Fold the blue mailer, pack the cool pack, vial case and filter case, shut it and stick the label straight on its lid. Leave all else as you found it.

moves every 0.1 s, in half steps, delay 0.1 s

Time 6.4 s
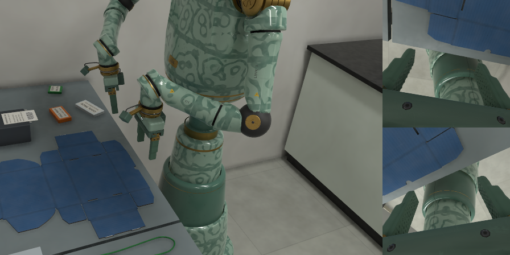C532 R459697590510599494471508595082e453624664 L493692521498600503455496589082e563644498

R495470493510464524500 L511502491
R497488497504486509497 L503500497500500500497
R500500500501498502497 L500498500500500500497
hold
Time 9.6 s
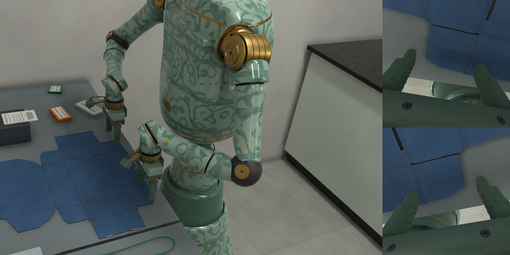C532 R458730590499600499455501589079e452664662 L494730520498600504455495589079e560675485

Le463462444
L500498500500500500500e460460447
L500498500e460458452
Le458458457
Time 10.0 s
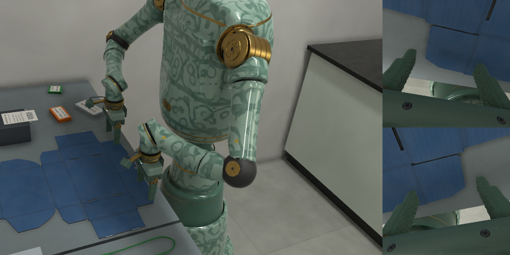C532 R458730590499600499455501589079e451664662 L494730520498600504455496589079e552667474

Le461460464
hold
hold
hold
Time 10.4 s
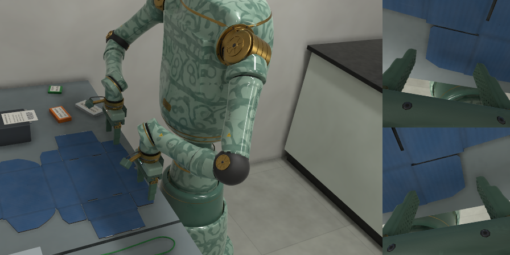C532 R458730590499600499455501589079e452664662 L494730519498600504455496589079e547662469

hold
L500500500
R502508499 L501508502
R505530496497500497500 L500532506
R508548494493498494500 L501548508
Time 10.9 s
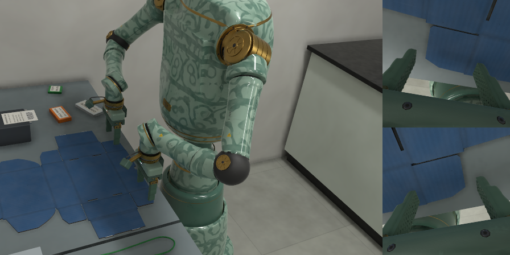C532 R459732589500600498455502589079e452665661 L494732520498600504455496589079e548663470

R506540493 L500542506
R505524496 L498524505
hold
hold
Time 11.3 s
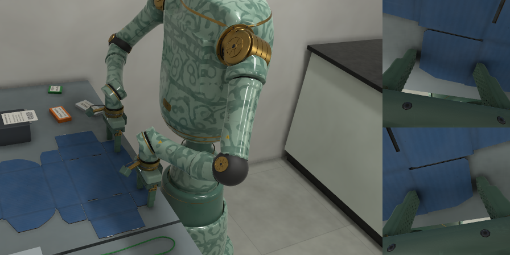C532 R459738588502600496455504589079e454667661 L494738521498600504455496589079e547666472

R502504499 L500504500
L500508500
hold
hold
R501502497 L499504503
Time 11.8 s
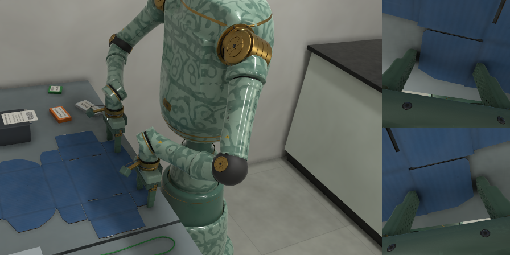C532 R459738588502600496455504589079e454667661 L494738521498600503455497589079e547666473

R502500495 L498502505
R506500489 L496500512
R508500484 L493500518
R506500489
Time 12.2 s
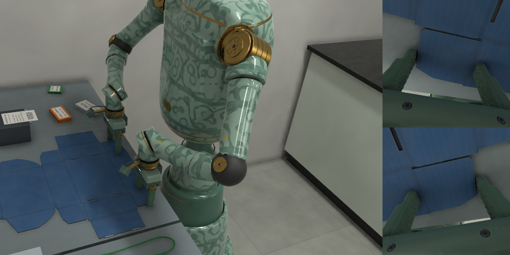C532 R460738587502600497455503589080e454668659 L493738522499600502455497589080e546667473

hold
L496500510
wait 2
R505496491 L496496510
R505490491 L496490510
R506480489 L496480510
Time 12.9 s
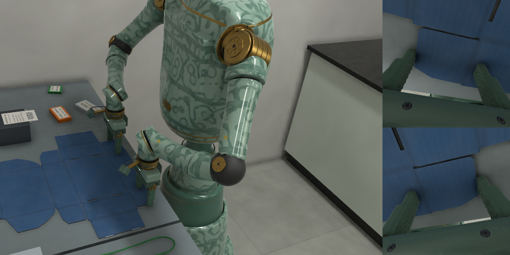C532 R460738587501600497455503589081e454668659 L493738522499600503455497589080e546667473

R508472488 L495472513
R508466484 L493466518e486492493
R511462480 L490460522503500503500
R515458470 L486458530
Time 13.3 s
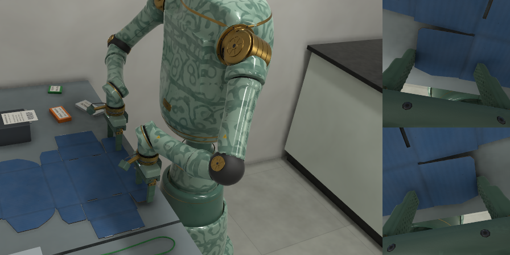C532 R461731586501600498455502589081e452667658 L492731523499600502455498589080e544665472

R519456462 L483458537
R523460451492500497500 L479460548508500503500
R527468445489500494477 L474466557513500505478
R528478447476500489500 L476476556524500511500
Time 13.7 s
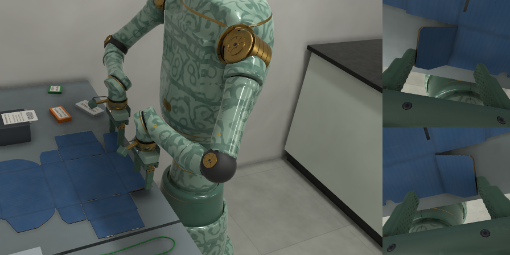C532 R464723580501600498455502589079e450667651 L489723529498600502454497589080e537665474

R527496450464498482471 L478492551537500515465
R519516464461498479500 L484516539540500518500
R515528470462500481495 L487528531538500519494
R508532488473500487500 L493532514527500513500
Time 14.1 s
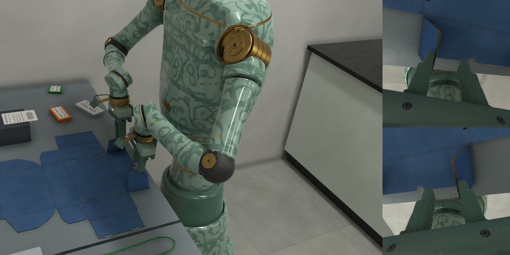C532 R469722570513596474457529585028e454669656 L485723539487596526457471585028e544667474

R501518497482502494500 L496518502515500511500
R495506513489506509500 L506506489498496516500
R492500523491508525500 L513498479485490521500
R490494528492510534500 L516494476479488526500
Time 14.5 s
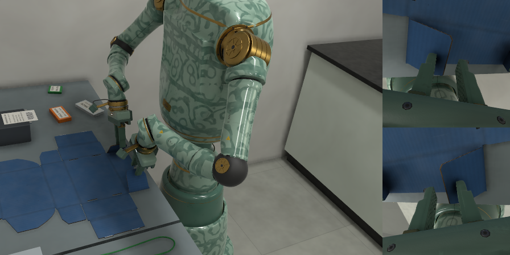C532 R468725571511593465458536583028e458669664 L485725538478593528458465584028e551667473

R488494529493512535500 L514496472477488527500
R485506530490514532500 L515506468482486529500
R484518535485514530497 L515518463487486531497
R481524538482512529500 L519522462489488535497
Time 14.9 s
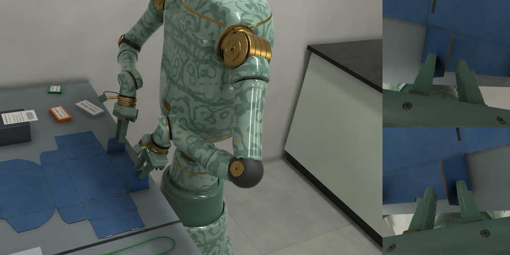C532 R465725577485590459458532585028e466668673 L488725532458590512456468584028e564667474

R483520537481510527500 L518520464490490532500
R489512524488506518500 L512514478493494520500
R496504510495502509500
hold
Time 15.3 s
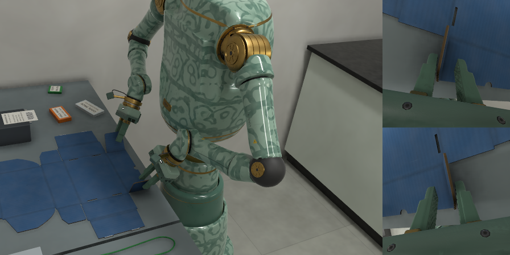C532 R462728583469582451458534584025e471666680 L491729526442581504457466584025e572665474

R499500498500500500475 L499500498500500500475
L500498500
hold
hold
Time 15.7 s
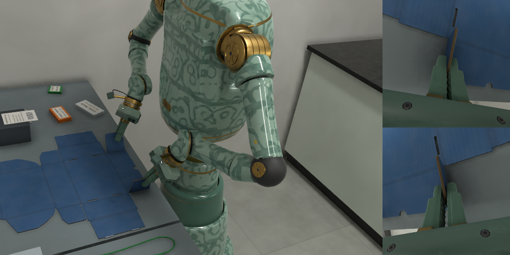C532 R462728583469582451457534584002e471666680 L491729526442581504458466584002e572665474

L500500500
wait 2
R490498502497502473500 L496496491522498486500
R482492503495504446500 L491490484546496470500
R476492504494510433500 L486490478558492463500
